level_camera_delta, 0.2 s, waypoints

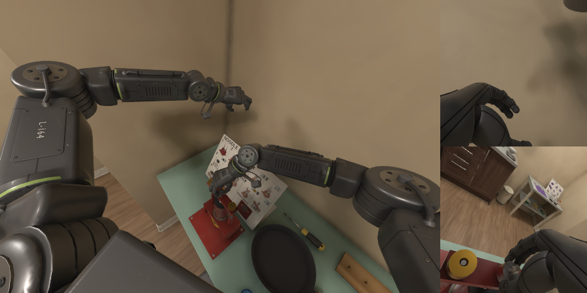R 6 509 273, 0 100 0, -98 0 -20, 21, tips 12 22 105, 21 56 106, 6 56 105, -8 34 53, -17 33 48. L 73 292 508, 27 79 55, -96 28 8, 41, tips 12 -13 105, 20 -66 106, 5 -66 105, -8 -34 55, -18 -33 50. Base. Camera 800, 0 70 71, 100 0 0

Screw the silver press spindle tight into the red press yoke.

R500500500500550500485t502517495i498491497m500493497r499500498l501500499 L500500500500500500499t500500500i500500500m500500500r500500500l500500500 B500500500
